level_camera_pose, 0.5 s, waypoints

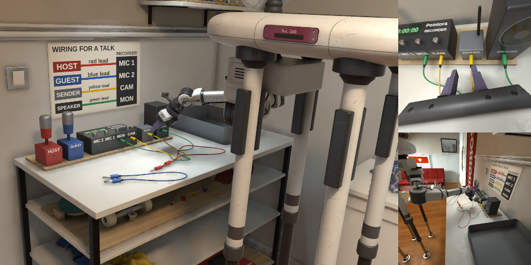R -168 500 1703, -59 73 34, 50 0 86, 32. Base. Camera 600, 2 29 96, 100 -5 0
R458625676441573534550500586032 B500500500

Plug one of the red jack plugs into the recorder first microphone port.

R462626659431572497497501600032
